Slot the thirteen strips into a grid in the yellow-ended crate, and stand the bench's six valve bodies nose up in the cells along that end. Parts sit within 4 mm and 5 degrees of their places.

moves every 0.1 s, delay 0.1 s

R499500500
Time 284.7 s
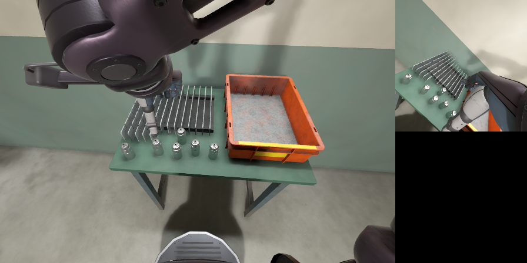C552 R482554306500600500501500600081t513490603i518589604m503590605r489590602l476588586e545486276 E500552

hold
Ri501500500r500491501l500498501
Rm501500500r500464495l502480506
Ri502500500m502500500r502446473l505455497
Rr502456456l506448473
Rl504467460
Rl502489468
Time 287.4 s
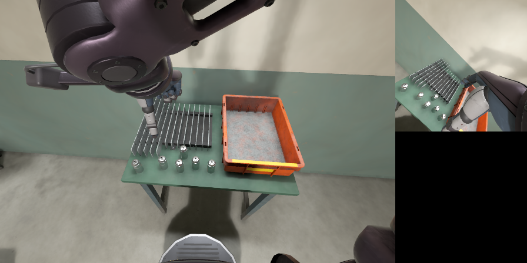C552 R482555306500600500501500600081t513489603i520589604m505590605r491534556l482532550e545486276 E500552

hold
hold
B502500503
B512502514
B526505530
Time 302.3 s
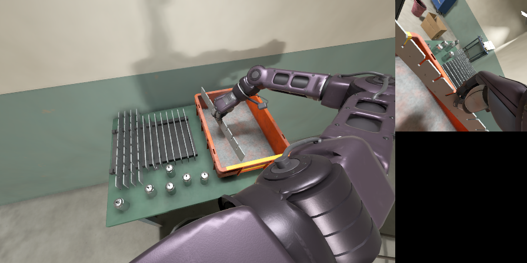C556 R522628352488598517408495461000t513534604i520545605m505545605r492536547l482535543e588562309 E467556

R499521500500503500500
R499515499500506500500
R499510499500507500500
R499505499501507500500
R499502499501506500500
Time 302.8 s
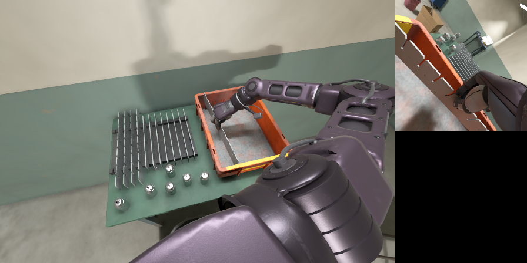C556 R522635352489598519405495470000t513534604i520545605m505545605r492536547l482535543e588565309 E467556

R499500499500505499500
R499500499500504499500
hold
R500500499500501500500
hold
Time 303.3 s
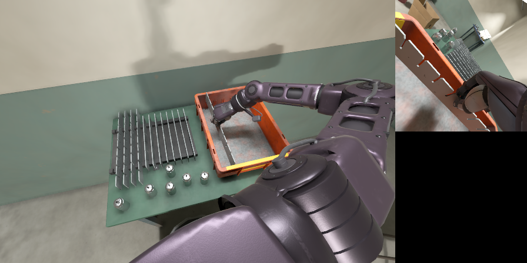C556 R522636352491598519403495476000t513534604i520545605m505545605r492536547l482535543e588564309 E467556

hold
R499502500499500500500
R498505499
R498508499499501500500
R499509499
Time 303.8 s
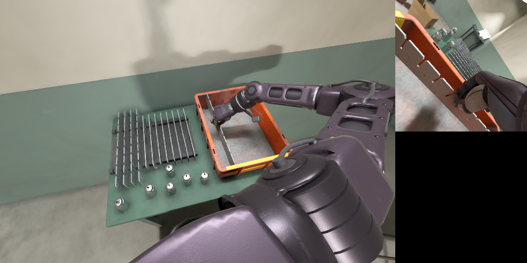C556 R522638352491598518403495477000t513533604i520545605m505545605r492536547l482535543e588565309 E467556

R499506499
hold
hold
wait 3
R500498500
hold
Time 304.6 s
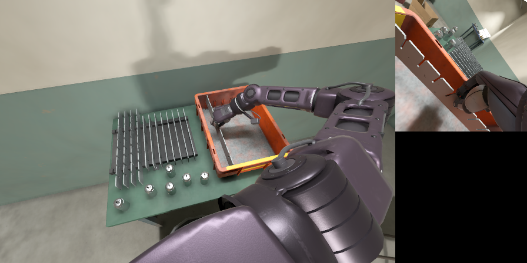C556 R522639352491598518403495477000t513533604i520545605m505545605r492536547l482535543e588566309 E467556

hold
hold
R499507499
R499514499
R499519499
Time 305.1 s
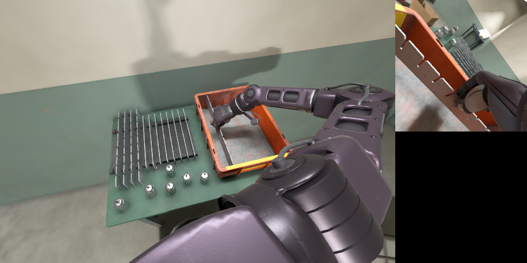C556 R522642352491598518403495477000t513533604i520545605m505545605r492536547l482535543e587568309 E467556

R499520499e494511503
R499519499
R499516499t501507498i499496499m500496499
R499510499t500503499i500499499m500499499
Rt500499500i500501500m500501500
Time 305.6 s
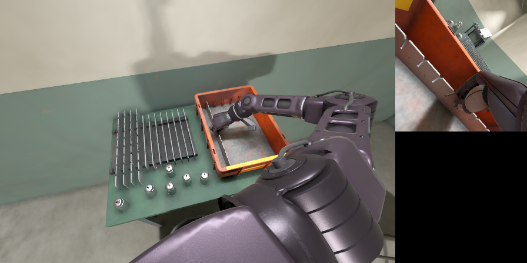C556 R522650352490598518403495477000t513533605i520545606m505545605r492536547l482535543e585573310 E467556

Rt500497500i500504500m500504500
Rt500495500i500505500m500505500
Rt500493500i500507500m500506500r500499504l501498502
Rt500496500i500505500r500499503l500499502
Rr500498506l500498505
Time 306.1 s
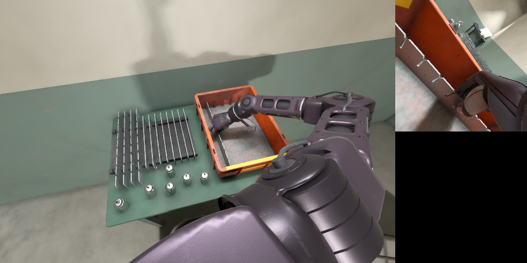C556 R522651352491598518403495477013t512527605i520552605m505552605r492535549l482534544e584573310 E467556

Rr500500503l500499503
Rr500500503l500500501
Rr500500502l500500501
hold
Rr500500502
R499498499r500500502l501500502
R499490499l501500502
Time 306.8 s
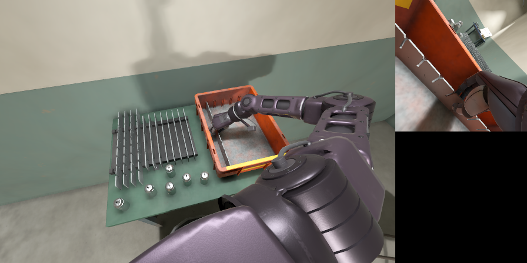C556 R522651352491598518403495477014t513526605i520553605m505552605r492534555l482533548e585573310 E467556

R499480499
R499466500
R498454499
R490452497500500499500
R479457496
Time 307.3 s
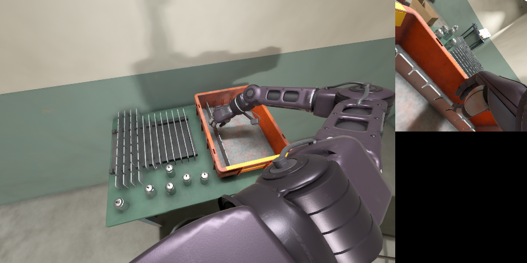C556 R522635352491598518403495477014t513526605i520553605m505552605r492534556l482533550e588562309 E467556

R464473495
R452490493
R445499492500500500500
R445501492501500499500
R445501491e466524519
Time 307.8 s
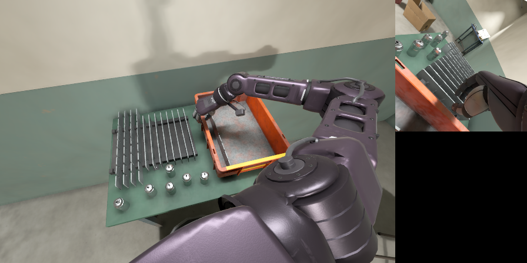C556 R500626349492598518403496477014t513526605i520553605m505552605r492534556l482533550e579572316 E467556

R446501491
R446502491
R447502491500500499500
R446501491
R446501491501500499500
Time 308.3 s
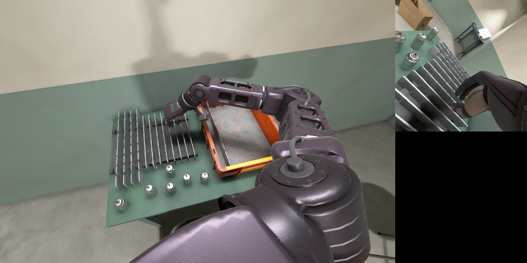C556 R472627345494598519403498477014t513526605i520553605m505552605r492534556l482533550e557583324 E467556

R447501491
R447501491
R447503491501500500500
R447505491
R449510491
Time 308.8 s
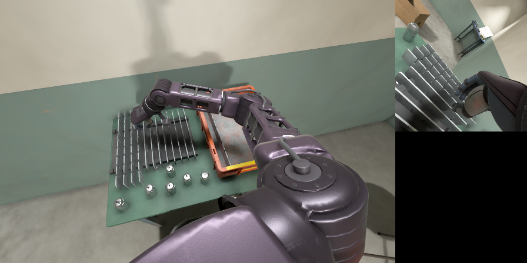C556 R444628341495598520403500477014t513526605i520553605m505552605r492534556l482533550e530589326 E467556

R450515492501500500500
R453522492
R457524492
R466521494
R477515495
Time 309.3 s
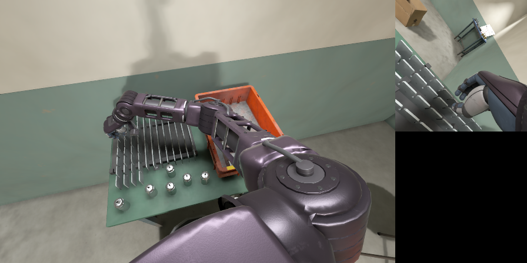C556 R420638337495598520403500477014t513526605i520553605m505552605r492534556l482533550e507591320 E467556

R489508497
hold
hold
hold
hold
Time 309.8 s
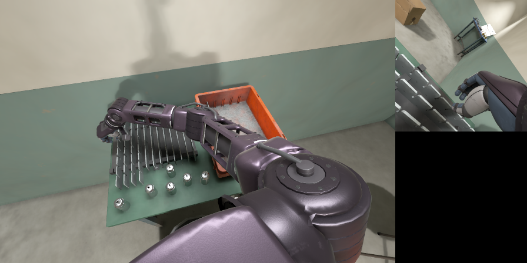C556 R416641337495598520403500477014t513526605i520553605m505552605r492534556l482533550e504592318 E467556

hold
R500500499
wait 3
R500505498
R500511499
R499518499
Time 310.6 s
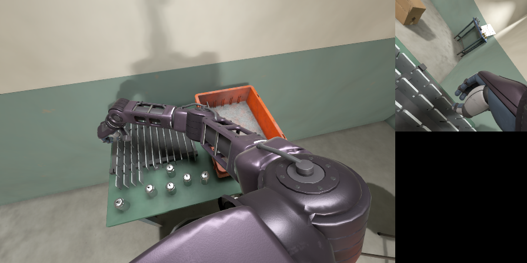C556 R416643337495598520403500477014t513526605i520553605m505552605r492534556l482533550e503593317 E467556

R499521499
R499519498
R500515499501501499500
R500508499
R500502499500500500500
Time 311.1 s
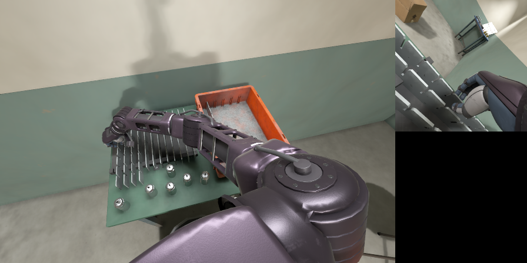C556 R416652337496598521403501478014t513526605i520553605m505552605r492534556l482533550e501595314 E467556

hold
Rt500506500i500495500m500495500
hold
Rt500506500i500494500m500495500
Rt500505500i500494500m500495500
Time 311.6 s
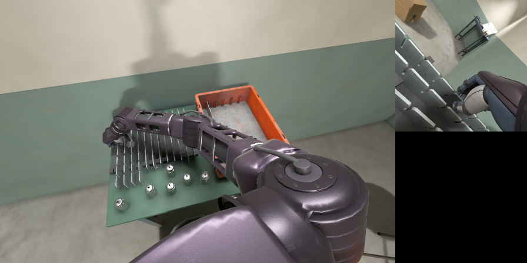C556 R416652337496598520403500477004t513532605i520548606m505548605r492534556l482533550e501595314 E467556

R499498499t500505500i500494500m500495500
R499489499t500502499i500497499m500499499
R500478498t501507497i499498498m500498498r500500499l500500499
R500462499t501511495i499497497m500497497r500500497l500500498e508485515
R500450499t501510496
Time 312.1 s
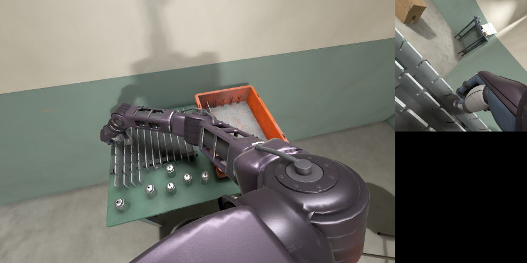C556 R416643337496598520403500477000t513534604i520546605m505546605r492534555l482533549e503592318 E467556

R501444499i499495498m500496498l501500498
R505446499r500500498l501500498
R518451501m499495498r500500498
R532460503500499500500
R545475505499498501500r499500498l500500498
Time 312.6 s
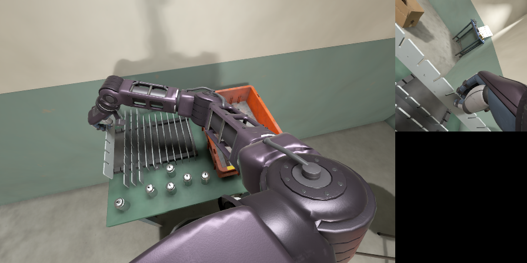C556 R423617338495598521403500477000t513534604i520545605m505546605r492534552l483533546e512583326 E467556

R553489507499497501500
R556497508
R556500507500498500500r500501498l500501498
R555501506499497500500
R556501506499497500500
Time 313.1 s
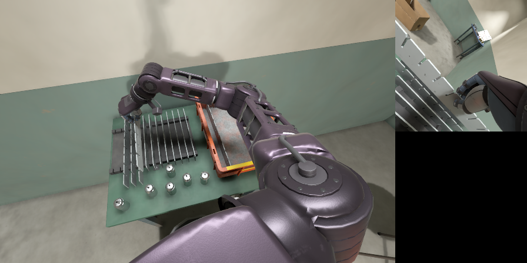C556 R451614342493598520404498473000t513534604i520545605m505546605r492535549l482534544e539582329 E467556

R556501507499498501500r500501498l500501499e555489493
R556500508500498501500
R555500507500498500500
R555500507499498500500
R555500507499498501500
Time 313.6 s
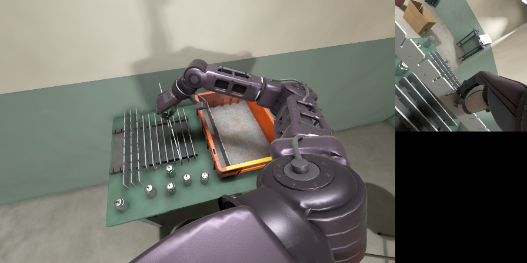C556 R479615346491598519405497469000t513534604i520545605m505546605r492536547l482535543e566576323 E467556

R556500508500498501500
R555500507500497500500
R554500507499497500500
R554500508
R554500508500498500500
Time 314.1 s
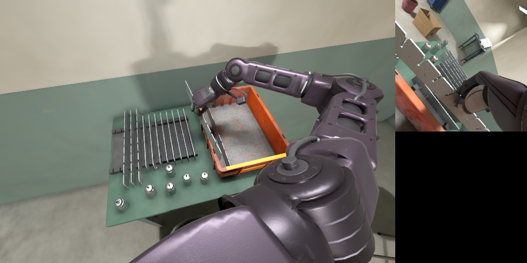C556 R509615350488598518406495465000t513534604i520545605m505546605r492536547l482535543e585563312 E467556

R554500507500498501500
R552499507500498501500
R542499506500498500500
R528499504
R514500501
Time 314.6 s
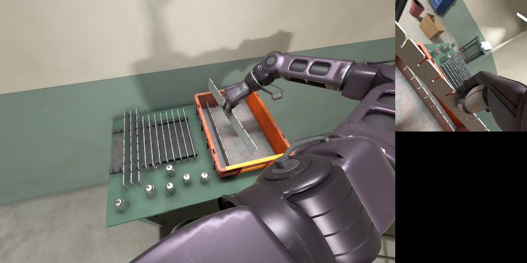C556 R533614354486597518408494462000t513534604i520545605m505546605r492536547l482535543e592551305 E467556

hold
hold
hold
hold
hold
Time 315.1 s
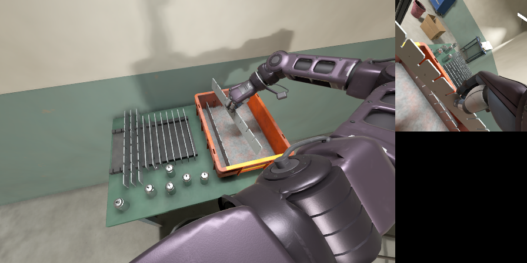C556 R534615354487598517408494462000t513534604i520545605m505546605r492536547l482535543e593550305 E467556

R498500500
hold
hold
hold
R498506499500499500500
R498514500
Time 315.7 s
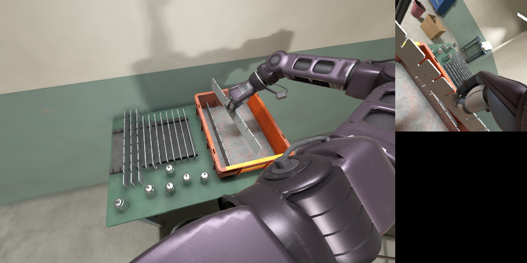C556 R533616354486598517408494462000t513534604i520545605m505546605r492536547l482535543e592551305 E467556

R498519501
R498521501
R498524500
R498525499
R499524499500501499500
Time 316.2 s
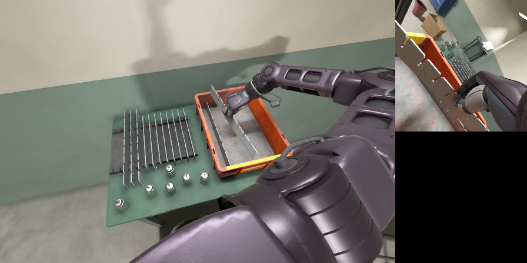C556 R533628354486598517408494462000t513534604i520545605m505546605r492536547l482535543e590558307 E467556

R499521499500503499500
R499515499500505500500
R499510499500508500500
R499505499500508500500
R499502499501506500500
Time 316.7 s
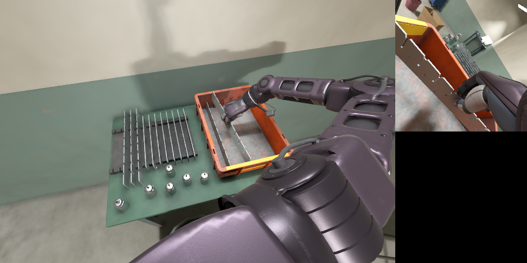C556 R533635354488598518404494471000t513534604i520545605m505546605r492536547l482535543e590560307 E467556

R499501499501505500500
R499500499500504500500
hold
hold
R499502500500501500500
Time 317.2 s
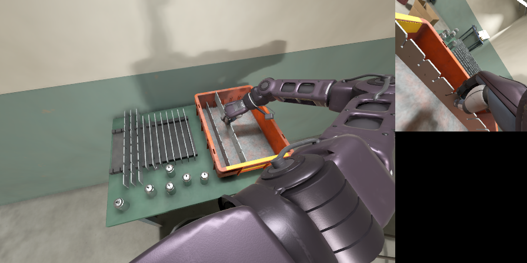C556 R533636354489598519403494476000t513534604i520545605m505546605r492536547l482535543e591559307 E467556

R499504500500502499500
R499508500
R499509499
R500506499
R499502499
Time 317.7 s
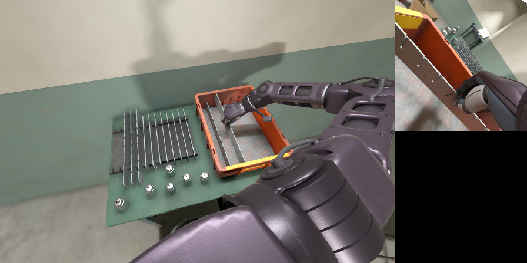C556 R533639354490598519403495478000t513534604i520545605m505546605r492536547l482535543e590562307 E467556

R499500499
hold
R499500499
R499506499
R499513500
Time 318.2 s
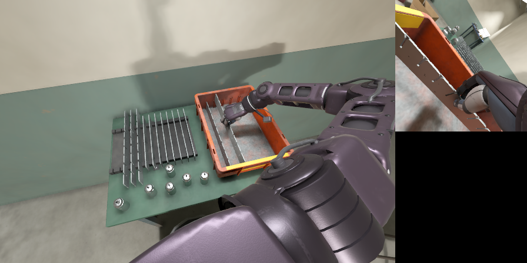C556 R533640354490598519403495478000t513534604i520545605m505546605r492536547l482535543e590562307 E467556

R499519500
R499520499
R499519499
R499516499t501506498i499496499m500497498e494510504
R499510499t500502500i500499500m500499500
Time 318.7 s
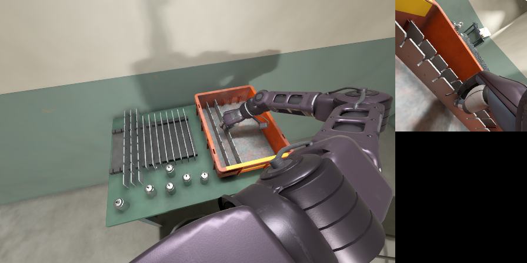C556 R533650354490598519403495478000t513534604i520545605m505546605r492536547l482535543e587569308 E467556

Rt500499500i500501500m500501500
Rt500497500i500504500m500503500
Rt500495500i500506500m500505500
Rt500494500i500506500m500506500r500500503l500500502
Rm500504500r500499503l500499502
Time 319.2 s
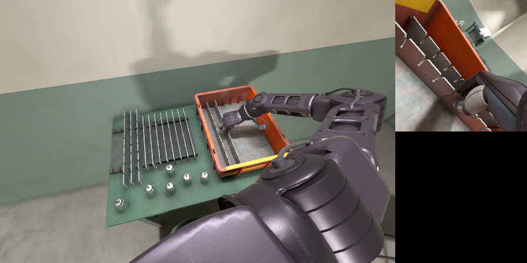C556 R533651354490598519403495478009t512529604i520551605m505550605r492536548l482535543e587569309 E467556

Rr500500504l501498505
Rr500500503l500499503
Rr500500503
Rl500500501
Rr500500502l500500501
Rl500500501
R499498500l500500501
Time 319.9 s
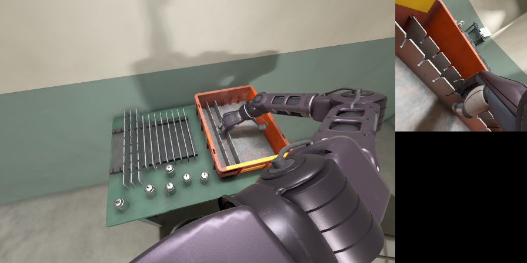C556 R533651354490598519403495478013t512526604i520553605m505552605r492535554l482533548e587569309 E467556

R499489499r500499501l500500501
R499478499
R499464500l501500501
R498453500r500499501
R489451498
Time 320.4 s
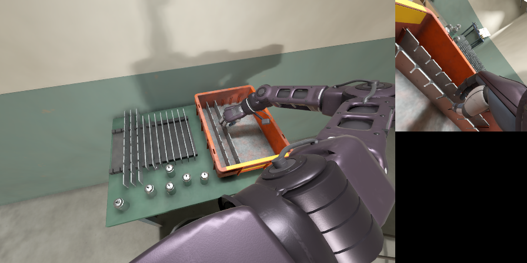C556 R533637354491598519403495478013t512526604i520553605m505552605r492534555l482533549e590560307 E467556

R476457496l500500501
R461473494499500499500
R450491493
R444500492500500499500
R444501492
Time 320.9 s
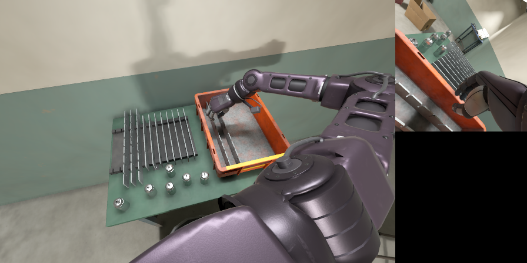C556 R513626352492598518403496478013t512526604i520553605m505552605r492533556l482533550e587563311 E467556

R444501491
R444501490
R444501490501500499500
R444501491e461521518
R445501491
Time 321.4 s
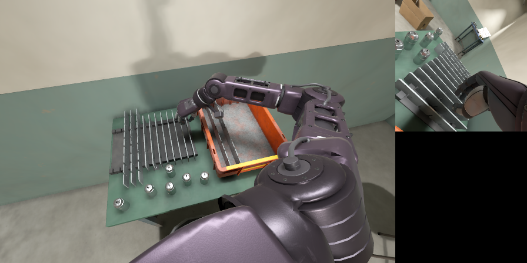C556 R484626347493598519403498478013t512526604i520553605m505552605r492533556l482533550e569578320 E467556

R445501491
R445501491500500499500
R444502491
R444502490
R446504490501500500500
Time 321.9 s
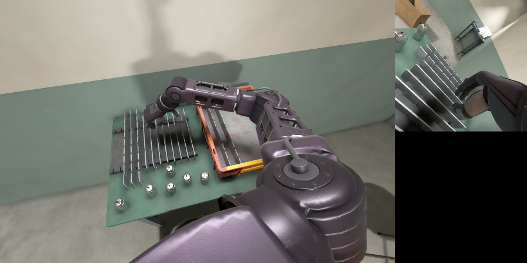C556 R455628343495598519403499478013t512526604i520553605m505552605r492533556l482533550e544586326 E467556

R447509490
R449515491501500500500
R451521491
R455525492501500500500
R465523494
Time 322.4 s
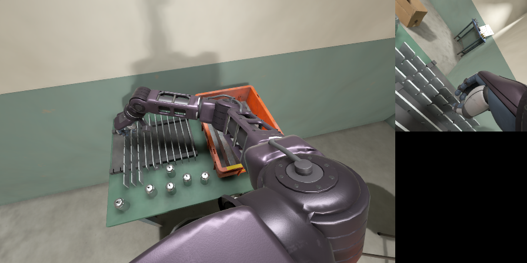C556 R429636339495598519403500477013t512526604i520553605m505552605r492533556l482533550e517591323 E467556

R476516496
R488508497
hold
hold
hold
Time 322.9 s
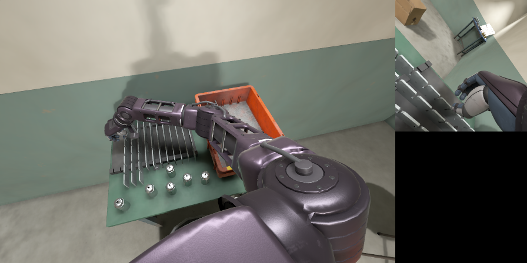C556 R422641338495598520403500477013t512526604i520553605m505552605r492533556l482533550e511593320 E467556

hold
R501500499
hold
hold
hold
R500505499
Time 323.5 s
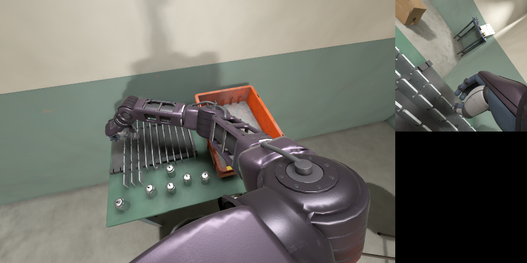C556 R423641338495598520403500477013t512526604i520553605m505552605r492533556l482533550e511593320 E467556

R499512499
R499518498
R498520499
R498519499500499499500
R499516499
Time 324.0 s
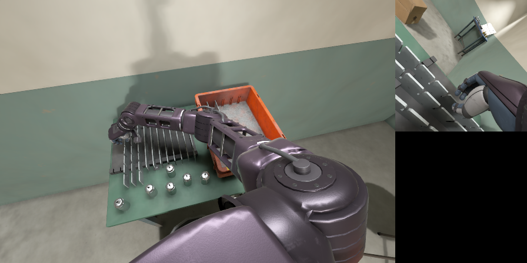C556 R422650338496598520403500477013t512526604i520553605m505552605r492533556l482533550e509596318 E467556

R499508498
R500502498
hold
Rt500505500i500496500m500496500
hold
